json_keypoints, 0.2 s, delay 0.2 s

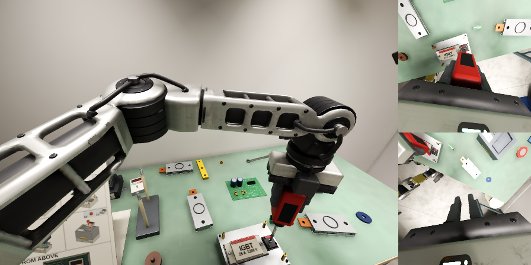R 438 -340 377, 0 1 -100, 90 -44 0, 18. L 386 -133 212, -1 0 -100, -9 -100 0, 42. Base. Camera 127 18 524, 85 17 -50, 19 -98 0
{"right": {"points": [438.3, -340.8, 496.8, 421.5, -332.0, 376.9, 455.3, -348.5, 376.8]}, "left": {"points": [387.4, -133.1, 331.6, 383.3, -164.2, 211.8, 388.8, -102.7, 211.5]}, "base": [0.0, 0.0, 0.000]}

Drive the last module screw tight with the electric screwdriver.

{"right": {"points": [439.7, -341.2, 496.3, 422.7, -332.4, 376.3, 456.5, -348.8, 376.2]}, "left": {"points": [387.6, -131.9, 322.6, 384.5, -157.9, 202.6, 389.1, -106.0, 202.5]}}
